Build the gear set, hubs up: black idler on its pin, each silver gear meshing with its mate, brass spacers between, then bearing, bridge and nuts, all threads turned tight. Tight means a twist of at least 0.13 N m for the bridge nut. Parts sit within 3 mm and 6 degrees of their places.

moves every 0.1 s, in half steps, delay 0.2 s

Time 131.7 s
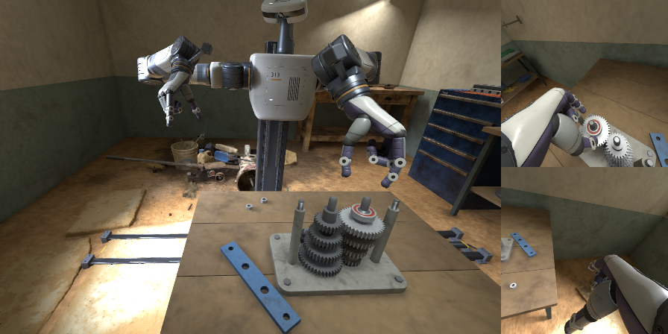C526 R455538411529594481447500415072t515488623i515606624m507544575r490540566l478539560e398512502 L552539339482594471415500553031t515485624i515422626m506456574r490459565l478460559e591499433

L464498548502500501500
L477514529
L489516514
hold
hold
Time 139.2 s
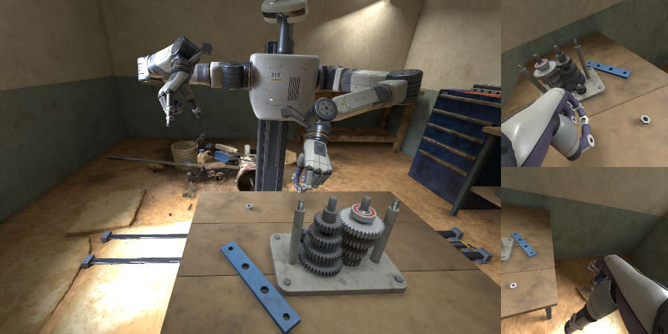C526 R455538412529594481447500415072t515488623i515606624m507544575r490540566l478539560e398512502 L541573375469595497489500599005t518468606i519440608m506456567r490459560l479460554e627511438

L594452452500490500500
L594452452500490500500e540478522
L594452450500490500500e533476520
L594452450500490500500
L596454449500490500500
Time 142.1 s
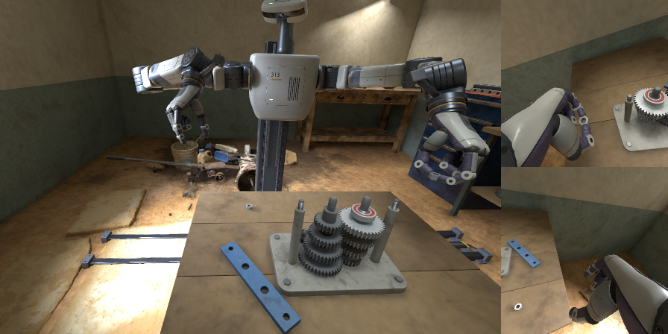C526 R468548389529593478439500421037t515510624i515581625m507544575r490540566l478539560e408521471 L596549346471595491469500595005t518468606i519440608m506456567r490459560l479460554e643503447

R552538408498512499500t500502500i500497500e567526416
R554540407498512499500t500499500i500500501e573528421
R552540408498512499500t500506499i500493499m500500499r500500499l501500499e576520426
R552540408498512499500t500502500i500499500r499500500
R554538407498512499500t500509499i500492499m500500498r500500499
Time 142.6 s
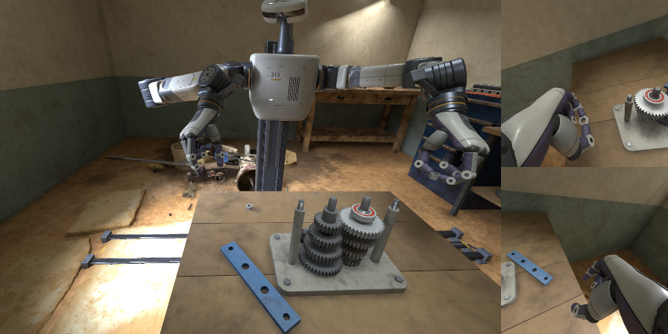C526 R482558365528592474431500427031t515514624i515578626m507544575r490540566l478539560e426528449 L596549346471595491469500595005t518468606i519440608m506456567r490459560l479460554e643503447

R554538407498514499500t500499500i500503500m499500500r500500501
R552538408498514499500
R552538408498512499500m500500501
R551538410498512499500e612500455
R548538413496512499500e618496462
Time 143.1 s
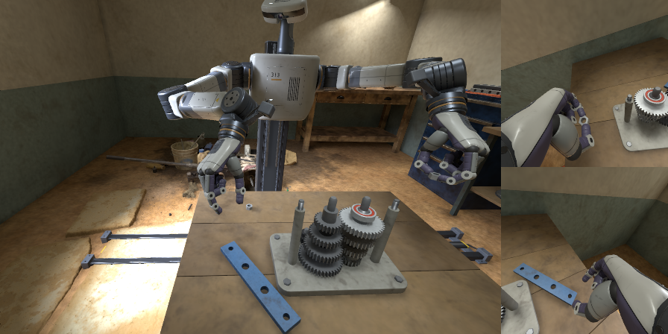C526 R495568342526592470424500435027t515518624i515576625m506544574r490540566l479539559e451532434 L596549346471595491469500595005t518468606i519440608m506456567r490459560l479460554e643503447

R542536421496510499500e619496472
R530538445498506499500e594500485
R516534468498504499500
R502522487
R499508496
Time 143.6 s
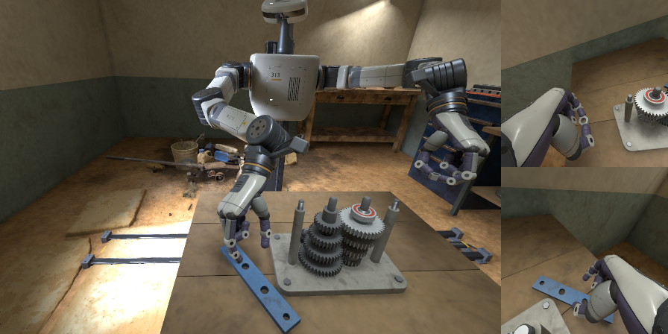C526 R506577324524591467419500441028t515517624i515577625m506544574r490540566l479539559e474532428 L596549346471595491469500595005t518468606i519440608m506456567r490459560l479460554e643503447

hold
hold
hold
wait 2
R498498501
hold
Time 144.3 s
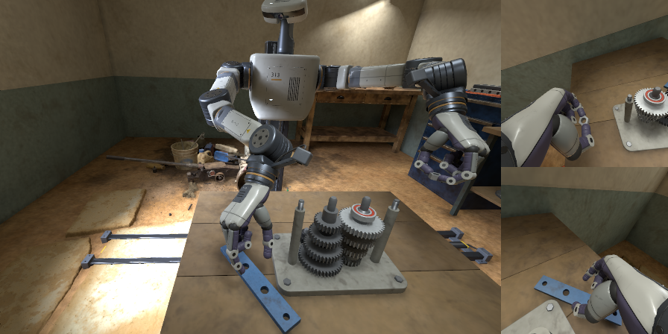C526 R506580322524591466419500442028t515517624i515577625m506544574r490540566l479539559e477532428 L596549346471595491470500595005t518468606i519440608m506456567r490459560l479460554e643503447

hold
R500500500
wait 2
R500516500500502500500
R502532501
R504542501
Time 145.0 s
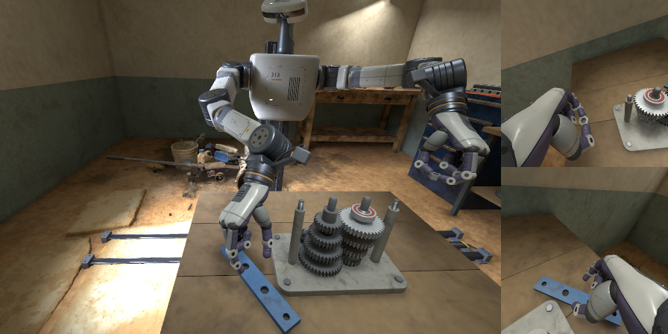C526 R506581322524591466418500442028t515517624i515577625m506544574r490540566l479539559e477532428 L596549346471595491469500595005t518468606i519440608m506456567r490459560l479460554e643503447

R502540499
R500536500
R500530500
R498520501
hold
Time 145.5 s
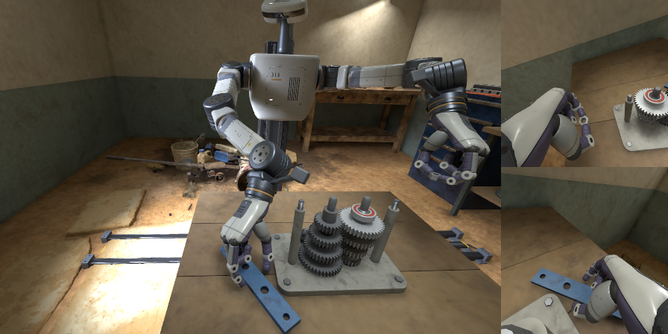C526 R506590322524591466418500443028t515517624i515577625m506544574r490540566l479539559e481537429 L596549346471595491469500595005t518468606i519440608m506456567r490459560l479460554e643503447

hold
Rt499500501
Ri500500501
R500504500t499505500i500496500
Rt499505500
R499502498t499505500i500495500
Rt500505500i500496500
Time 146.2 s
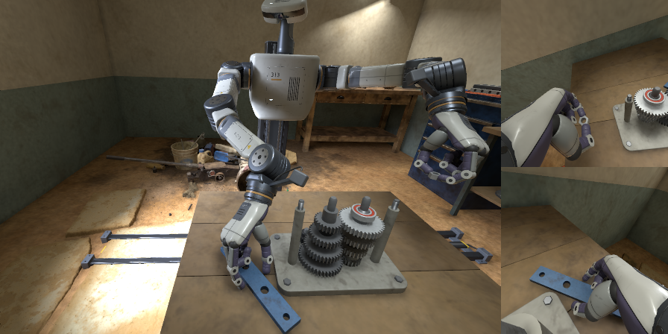C526 R507590323524591466418500442026t516518625i515575625m506544574r490540566l479539559e481537429 L596549346471595491470500595005t518468606i519440608m506456567r490459560l479460554e643503447

Rt499505500i499496500
Rt499505500i500495500
Rt499506500i500501500
Rt499505499i500496499r500500499
Rt500512497i501489497m500500498r500500497l500500498
Rt501518495i503481495m500500497
Rt501519495i503481495m500500497r500500497l500500497
Rm500500497r500500497
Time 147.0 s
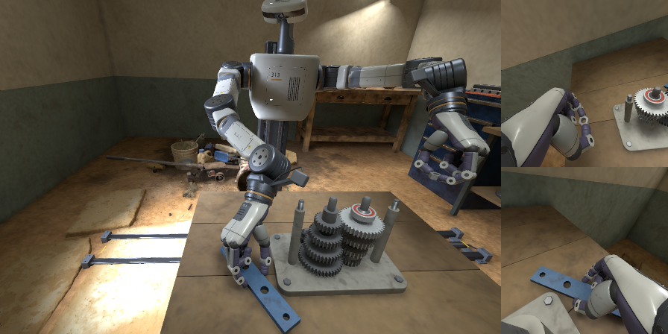C526 R506590322524591466418500442018t516524625i516569625m506544572r490540564l479539557e481537429 L596549346471595491470500595005t518468606i519440608m506456567r490459560l479460554e643503447

R500496500t500519495m500500497r500500497l501501498
R500484500t500517496i502484496m500500497r500500497l501501498
R500466500500496500500t500515496i501486496m500500497r500500497l500501498
R502448499500488500500t501513497i501487497m500500497l500500498
R504432501500480500500t501511498i501489498m500500497r500501497l500500498
R515416502500472500500t502513497i502487497m500500497l500501498e456466498
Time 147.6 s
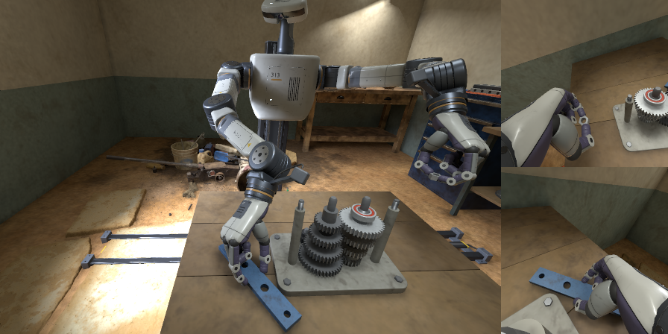C526 R506587322525591467419500441018t515524624i515569625m507544567r490540559l479541554e478535429 L596549346471595491470499595005t518468606i519440608m506456567r490459560l479460554e643503447

R522404504500466500500t502515496i502485496e459460495
R526400505500462500500t502517496i502483496m500501498r499501499l500501499e464456498
R529398506500460500500t502519495i503481495
R533398507500460500500r500502499
R540408507500460500500
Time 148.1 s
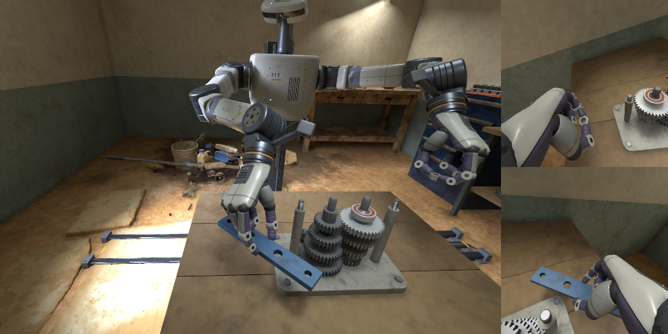C526 R511567323531591474435500424018t516524624i515569625m507544563r490541557l478542551e470528428 L596549346471595491470500595005t518468606i519440608m506456567r490459560l479460554e643503447

R548418509499460498500
R555436511499462498500
R564450513500462500500
R570468513500462500500
R582482516500460500500
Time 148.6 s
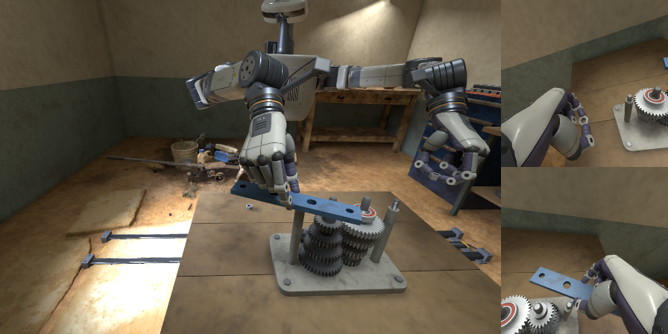C526 R522545326539591486466500406018t516524624i515569625m507545563r490543556l478542551e470519427 L596549346471595491469500595005t518468606i519440608m506456567r490459560l479460554e643503447

R586494517500462500500
R584502517500466500500
R564510513499474498500
R538524508499484498500
R513526502
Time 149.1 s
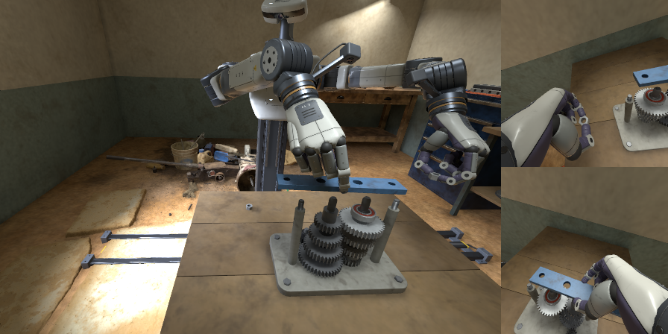C526 R542541330541591500498500400018t516524624i516569625m507545563r490543556l478542551e482516426 L596549346471595491469500595005t518468606i519440608m506456567r490459560l479460554e643503447

R502514501
hold
hold
hold
R500508500500502500500
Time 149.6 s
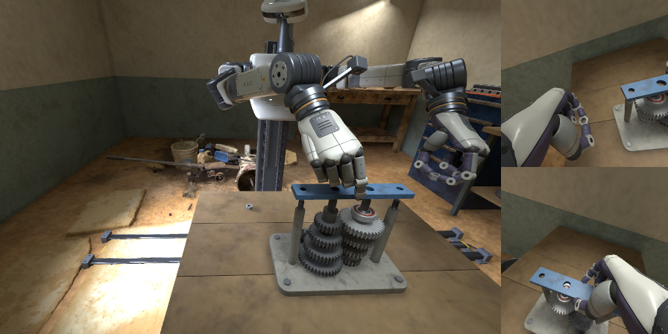C526 R547545331542591502505500400018t516524624i516569625m507545563r490543556l478542551e485518426 L596549346471595491470500595005t518468606i519440608m506456567r490459560l479460554e643503447

R502518499501504502500e498502501
R502522499501504502500
R500518500
R498516501
R498520501
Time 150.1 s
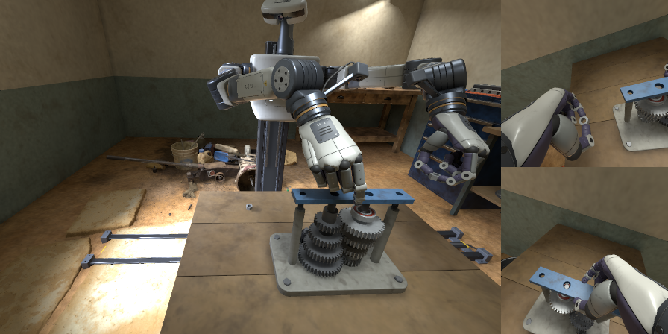C526 R548548331541591502503500400018t516524624i516569625m507545563r490543556l478542551e485519426 L596549346471595491469500595005t518468606i519440608m506456567r490459560l479460554e643503447

R500520500
R500518500
hold
R501502502t503519495
hold
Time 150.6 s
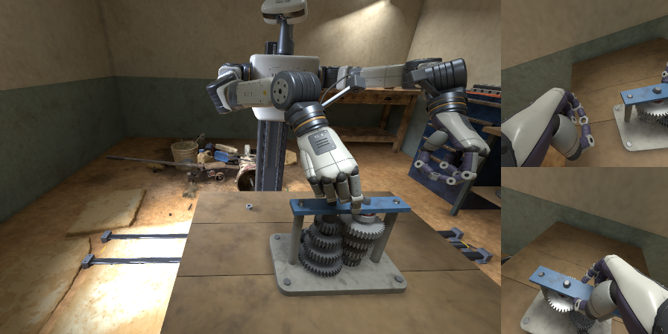C526 R547554331541591502503500400018t516524624i516569625m507545563r490543556l478542551e485522426 L596549346471595491469500595005t518468606i519440608m506456567r490459560l479460554e643503447

hold
R500500500
Rt501510498i501491498
Rt499500500i499500500
Rt500498500i500502500
Rt500496500i500504500
Rt500494500i500506500m500499503r500499502l500499501
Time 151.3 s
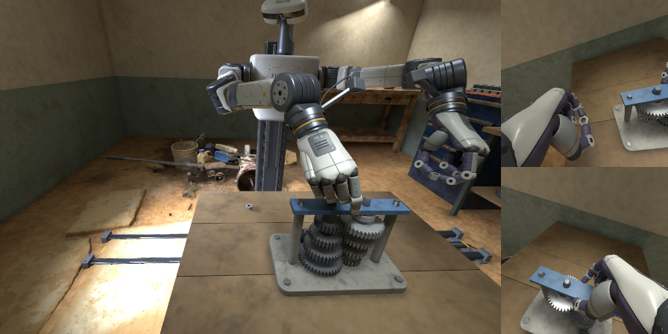C526 R547554331541591502503500400019t516523625i515570626m507545563r490543556l478542551e485522426 L596549346471595491470500595005t518468606i519440608m506456567r490459560l479460554e643503447

Rm500499507r500497503l500500503
Rt499498500i500502500m500498507r500498506l500499504
Rm500500506r500499504
R500494500m500500505l501498505
R500482500r500500502l501498503
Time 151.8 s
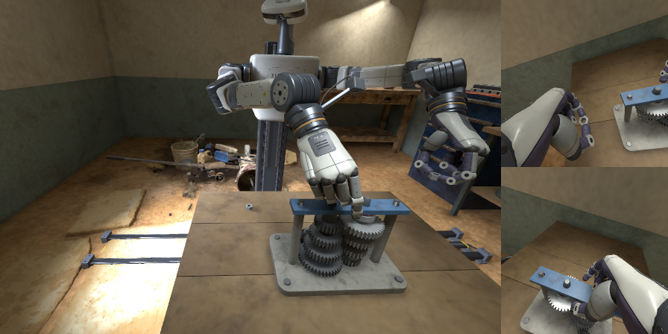C526 R547554331541591502503500400028t516517625i515576626m507543570r490540561l478541555e485522426 L596549346471595491470500595005t518468606i519440608m506456567r490459560l479460554e643503447

R500462500l501499503
R497442503r500500502
R483436520r500500502
R458446548r500500502l500500501
R437460568e375510515
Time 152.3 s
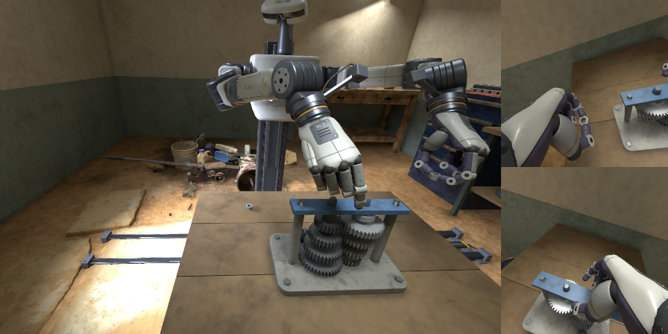C526 R547547332541591502503500400028t515517625i515576626m507543574r490540563l479539559e485518426 L596549346471595491470500595005t518468606i519440608m506456567r490459560l479460554e643503447

R428470575500500500500r500500501
R438482566
R460504547
R479516527
hold
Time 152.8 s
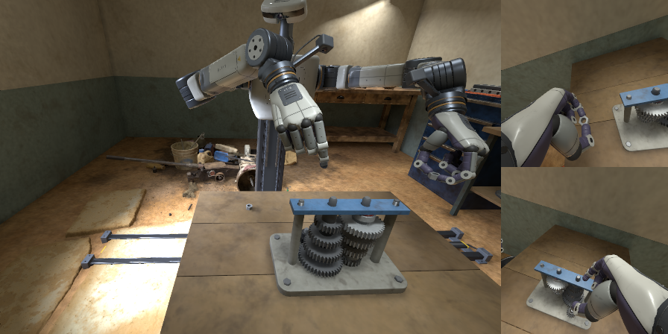C526 R533536348541591500503499400028t515517625i515576626m507543574r491540566l479539560e457521430 L595549346471595491470500595005t518468606i519440608m506456567r490459560l479460554e643503447

hold
R500500500
hold
hold
Rt500498500i500504500
Rt499489501i499513501
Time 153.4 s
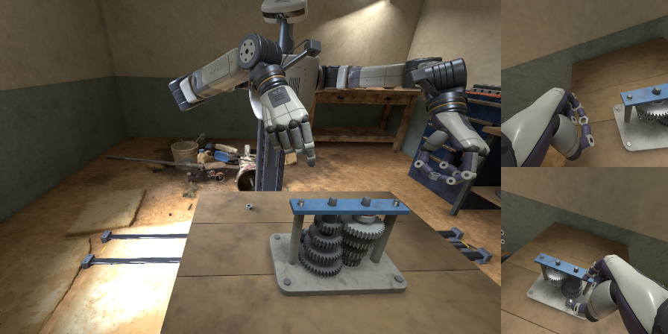C526 R531538350541591501503500400028t515517625i515576626m507543574r491540566l479539560e455522431 L596549346471595491469500595005t518468606i519440608m506456567r490459560l479460554e643503447

Rt500479500i500522500
Rt500475499i500523498
Rt501481497i501515497
Rt500491498
hold
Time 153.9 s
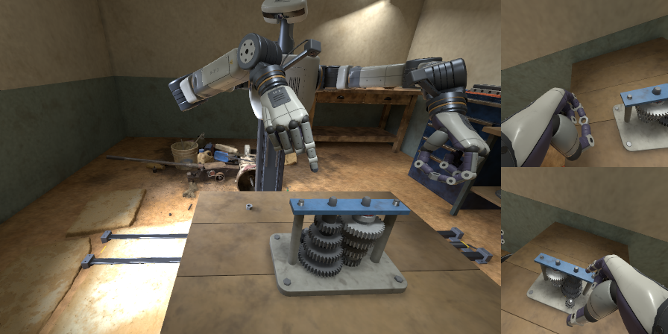C526 R531538350541591501503500400065t515493625i515602625m507543574r491540566l479539560e455522431 L596549346471595491470500595005t518468606i519440608m506456567r490459560l479460554e643503447

hold
R491514511500504500500t500506501i500497500
R478530523501510502500t500511501i500489500
R463550538501516504500t500513501
R456560548501518504500t500511497i500494498
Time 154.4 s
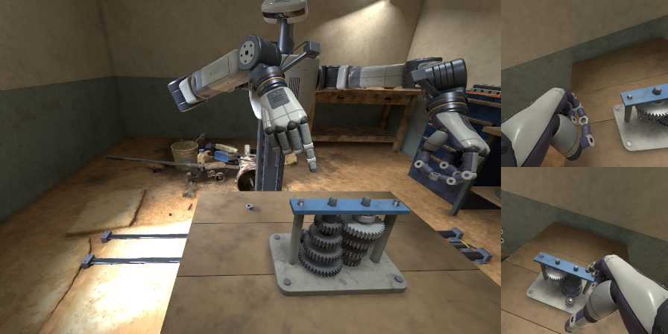C526 R529541352541591500500500400060t515494624i515595627m507543574r491540566l479539560e452524432 L596549346471595491470500595005t518468606i519440608m506456567r490459560l479460554e643503447

R448572557502522506500t500511491i500492487
R444576558502524506500t500513483i500489482
R444578560502524506500t501510486i501491485e443528541
R444578560502524506500t501511491i501491494
R444578560502524506500t501510497i501490499
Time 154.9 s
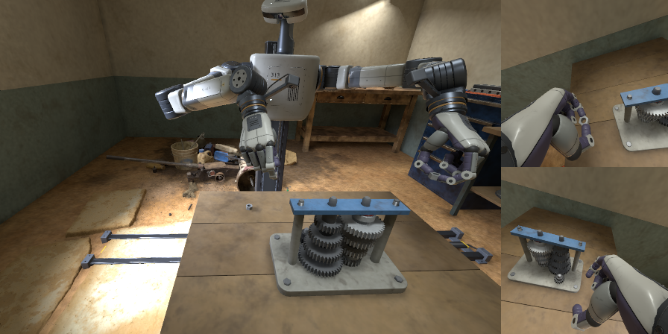C526 R516559366536593493480500402031t516515610i516578609m507543574r491540566l479539560e437532442 L596549346471595491470500595005t518468606i519440608m506456567r490459560l479460554e643503447

R446576557502524508500t500503499i501496499
R449574554502522508500t500504498i501494497m500500498r499501499l500500498
R456568548502518506500t500500499i500498500m500500501r500500501l500500499
R470560534503512503500t500501500m500500501r500500501l500500501
R484546517502508501500i500499501l500500501
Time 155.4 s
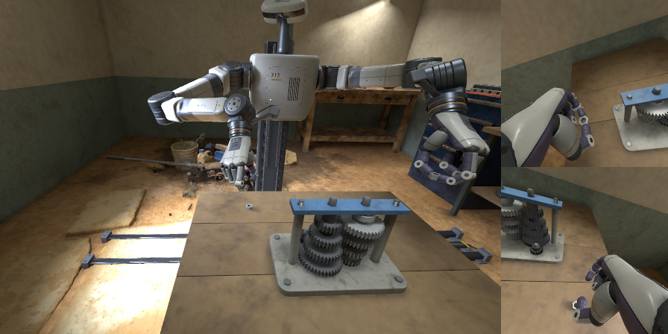C526 R503576379529595488463500407017t517523606i517568606m507543573r490540565l479539559e428538451 L596549346471595491470500595005t518468606i519440608m506456567r490459560l479460554e643503447

R493526506t500507498i501493497m500500498r500500498l500500499e497504505
R499510502t500502499i500498499m499500500r500500499l501500500e498496501
Rt501501501i500502501m500500501r500500501
Ri499504502m500500501r500500501l500500501
Rt500499501
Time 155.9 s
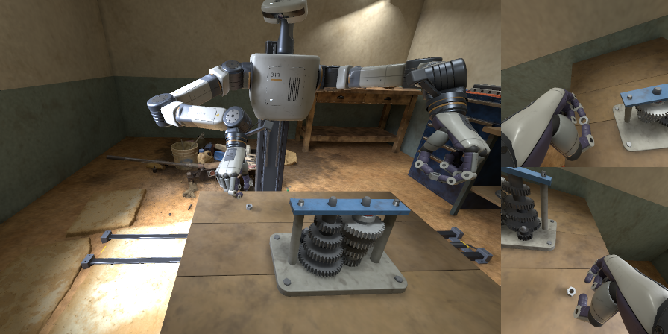C526 R500584382528595487458500409012t517527605i518565606m506543573r490540565l479539559e425541455 L596549346471595491469500595005t518468606i519440608m506456567r490459560l479460554e643503447

R507506496
R518520491
R524532489
R520538490498500501500
R511538495
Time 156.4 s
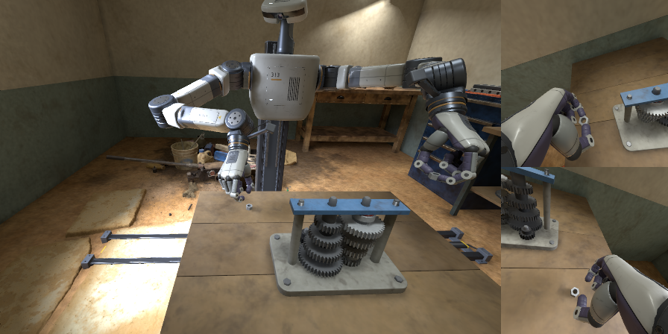C526 R503588381528595488458500409015t517526606i517568608m506543574r490540566l479539560e428543453 L596549346471595491469500595005t518468606i519440608m506456567r490459560l479460554e643503447

R504538499
R500528500
hold
R500502500
hold
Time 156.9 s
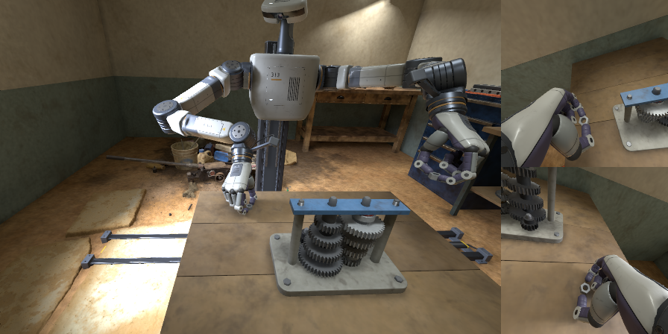C526 R504595380528595487458499409015t517526606i517568608m506543574r490540566l479539560e430547453 L596549346471595491470500595005t518468606i519440608m506456567r490459560l479460554e643503447

hold
Rt501505500i501495500
hold
Ri500495500
Ri500495500
Ri501495500
Rt500502500i501495500
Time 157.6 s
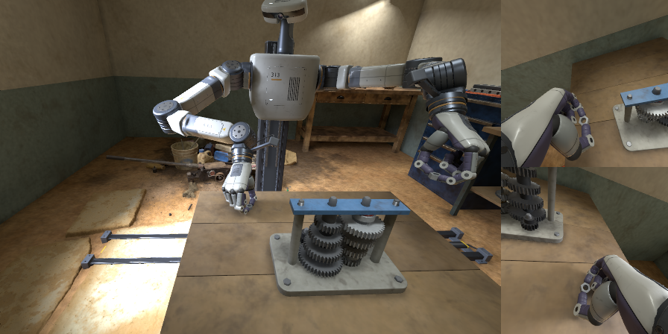C526 R505595380528595487458500409008t518530606i518562608m506543574r490540566l479539560e430547453 L596549346471595491470500595005t518468606i519440608m506456567r490459560l479460554e643503447

Rt499499500i500499499
Rt500502499i500498498m500500498r500500498l500500498
Rt500505498i501496497m500500497r500500497l501500497
Ri501495498m500500497r500500497
Ri501494498m500500497r500500497l501501497
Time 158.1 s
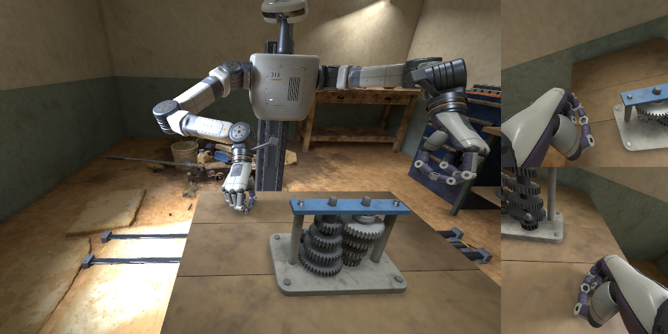C526 R504595380528595487458499409005t518531606i518560607m506543573r490540565l479539559e430547453 L596549346471595491469500595005t518468606i519440608m506456567r490459560l479460554e643503447

Rt500502499i500496499m500500497r500500497
R499496498m500500497r500500497l500500498
R499484498m500500497r500501498l500500498
R501466498500498500500t500501499m500501498l500501499
R503450495500492500500e491472492
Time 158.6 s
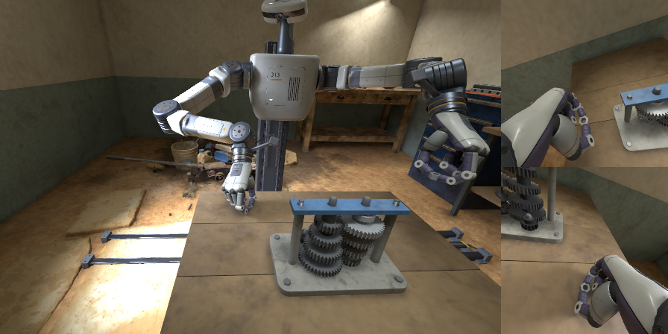C526 R504595380528595487458500409004t518532606i518560608m506543568r491540560l479540555e430547453 L596549346471595491469500595005t518468606i519440608m506456567r490459560l479460554e643503447

R508442479500484500500
R520436453500478500500t499501499r499501500
R532434430502474499500
R537434419502472499500
R536436417499472498500 L493500496500498500500
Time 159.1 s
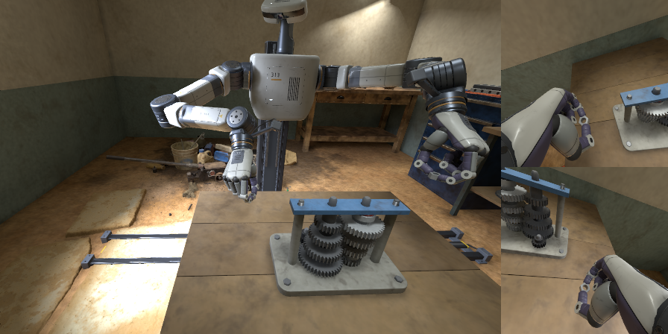C526 R507581374529595490469500405005t518532606i518560608m506544566r490541560l479541554e430541450 L596549346471595491469500595005t518468606i519440608m506456567r490459560l479460554e643503447

R536434417498470499500t500502499 L480498489500494500500
R535436419498470501500i501495497m500500499r500501499l500500499e556458455 L461496480500490500500
R534434417500472500500t500503498i501494497m500500498r500501498l500500498 L446496472500486500500
R534436417500472500500t500504498r500501497 L432496466500484500500
R535438419498472501500i501493497m500501498l500501498 L424496462500480500500
